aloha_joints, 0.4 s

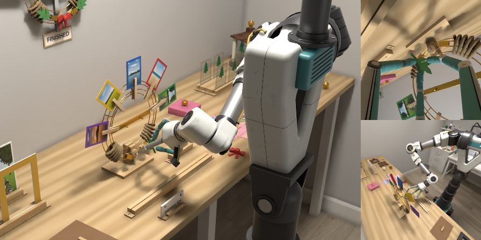R joints 63 48 -123 125 -5 -96 94, 510 -237 104, 73 -33 -59, 68 33 66, 28, tips 0 -19 198, 20 10 199, -19 9 199. Torso joints 437. Base. Camera -356 941 938, 49 -75 -46, -83 -56 2
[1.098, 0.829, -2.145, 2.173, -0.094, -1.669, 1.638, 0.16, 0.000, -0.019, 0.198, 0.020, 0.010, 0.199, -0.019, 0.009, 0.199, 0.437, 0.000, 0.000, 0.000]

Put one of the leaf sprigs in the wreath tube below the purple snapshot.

[1.082, 0.478, -2.162, 1.998, 0.066, -2.005, 1.513, 0.08, 0.000, -0.019, 0.198, 0.014, 0.009, 0.198, -0.013, 0.008, 0.198, 0.436, 0.000, 0.000, 0.000]
